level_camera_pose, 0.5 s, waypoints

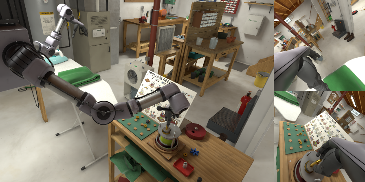R 211 618 743, 0 100 1, 11 -1 99, 25, tips 15 27 124, 22 67 125, 5 67 125, -11 40 66, -27 38 59. L -437 390 1496, 0 100 0, -73 0 -68, 96, tips 15 12 123, 26 -105 124, 5 -106 125, -16 -106 122, -40 -102 103. Base. Camera 805, 4 51 86, 100 -7 0
R553654436500600501511499599025t500500500i500500500m500500500r500500500l500500500 L391597624500600500427500432096t500500500i500500500m500500500r500500500l500500500 B500500500

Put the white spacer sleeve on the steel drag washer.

R546641436500600501489499599026r500501499
